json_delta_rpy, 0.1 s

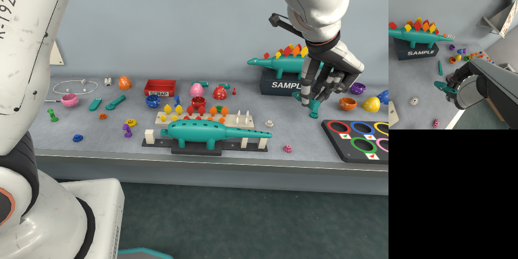R 379 -636 140, -1 0 -100, 34 -94 0, 15, tips 22 48 176, 34 83 178, 11 85 178, -14 61 80, -31 60 72. Base. Camera -129 -230 491, 76 -9 -65, -12 -99 1

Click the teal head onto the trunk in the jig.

{"arm": {"position": {"x": -1.4, "y": 11.7, "z": 0.7}, "rotation": {"roll": 0.2, "pitch": 0.0, "yaw": 3.6}, "grip": 0.00, "thumb": {"thumb_x": 1.6, "thumb_y": 0.2, "thumb_z": 0.9}}}
